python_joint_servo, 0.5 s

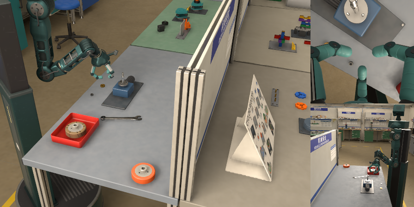R joints 38 -10 141 44 -101 118, 341 -94 135, 24 -9 -97, -75 -65 -13, 42, tips 0 -29 137, 25 14 137, -26 15 137. Torso joints 762. Base. Camera -419 -1576 1059, 49 67 -55, 81 -58 2
arm.servo_j([0.658, -0.176, 2.453, 0.775, -1.764, 2.058])
arm.gripper.move(0.042)
arm.move_thumb(0.000, -0.029, 0.137)
arm.move_index(0.025, 0.014, 0.137)
arm.move_middle(-0.026, 0.015, 0.137)
torso.move(0.762)
base.move(0.000, 0.000, 0.000)

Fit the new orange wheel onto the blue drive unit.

arm.servo_j([0.658, -0.170, 2.449, 0.775, -1.767, 2.061])
arm.move_thumb(0.000, -0.029, 0.136)
arm.move_index(0.025, 0.014, 0.136)
base.move(0.033, -0.004, -0.225)
